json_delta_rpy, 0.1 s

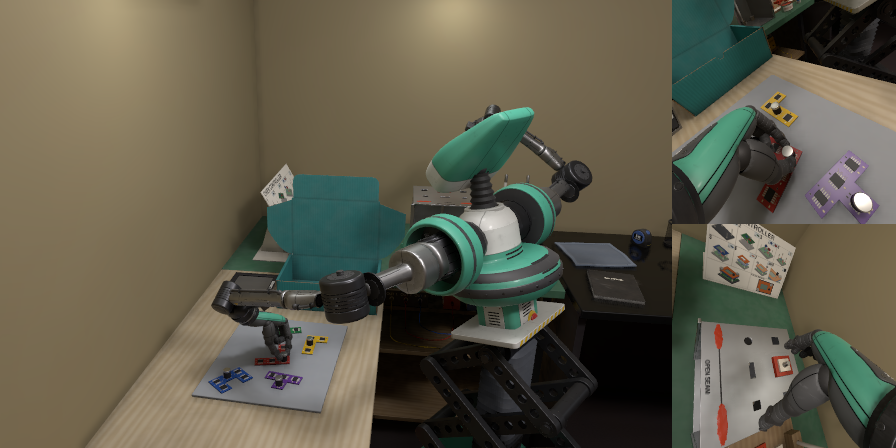R 401 -356 357, 0 0 -100, 100 0 0, 96, tips 15 -12 123, 21 106 124, 4 106 125, -13 107 122, -28 104 102. L 351 482 31, -34 -5 -94, -14 99 0, 4, tips 15 -33 124, 16 -61 125, 6 -44 71, -10 -40 63, -21 -39 57. Base. Camera -586 1263 828, 65 -68 -34, -72 -70 1

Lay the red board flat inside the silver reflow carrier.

{"left": {"position": {"x": 0.0, "y": 0.0, "z": 10.0}, "grip": 0.00}}
